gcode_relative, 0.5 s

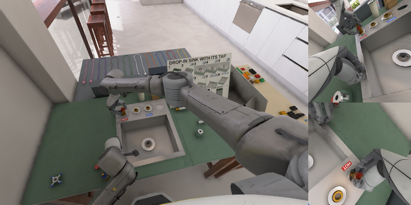R 656 71 893, 11 -41 -90, -23 87 -43, 25, tips 15 30 134, 25 70 135, 7 72 135, -11 44 70. L 411 104 870, 0 0 -100, -98 -22 0, 5, tips 17 -40 134, 25 -61 135, 6 -62 135, -11 -43 72. Base. Head -12 50. Camera 129 -15 1559, 63 -13 -77, -21 -98 0

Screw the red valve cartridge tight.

T1 G91 G1 X2.4 Y-0.1 Z-0.1 A0.3 B0.0 C-59.9 S7.4
T1 M100 (thumb) 1.3 9.0 -2.2
T1 M100 (index) -1.1 -6.3 -1.6
T1 M100 (middle) -0.5 -6.3 -1.5
T1 M100 (ring) 0.0 -0.3 -3.7
T2 G91 G1 X0.0 Y0.0 Z0.0 A0.0 B0.0 C0.0 S7.2
